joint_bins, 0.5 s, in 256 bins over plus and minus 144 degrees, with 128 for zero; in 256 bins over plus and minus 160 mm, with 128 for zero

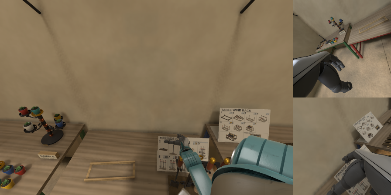R joints -19 -2 33 104 -8 -26 105, 346 -498 1092, 91 2 -42, -10 -97 -24, 96, tips 15 -12 123, 21 106 124, 4 106 125. L joints -63 33 12 104 48 -8 -13, 95 420 983, 0 0 -100, -100 0 0, 49, tips 15 -15 124, 21 -79 126, 4 -79 125. Torso joints 626. Base. Head -41 33. Camera 80 -58 1705, 64 -55 -54, -65 -76 0

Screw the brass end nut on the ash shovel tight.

121 125 127 124 129 158 128 255 128 128 128 128 128 128 128 128 128 128 128 128 128 128 128 128 131 128 128 128 128 128 128 128 128 128 128 128 128 128 128 128
